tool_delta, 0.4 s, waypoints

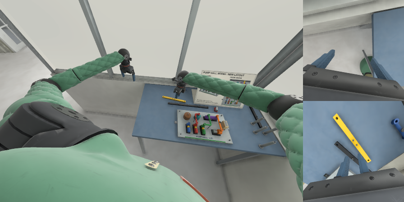R 228 669 584, -1 100 -1, 65 1 76, 26. L -206 584 731, 0 100 0, 86 0 -50, 110. Base. Camera 753, 0 78 62, 100 0 0

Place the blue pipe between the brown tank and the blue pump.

R544595516498500445499 L500500500500500500500 B500500500
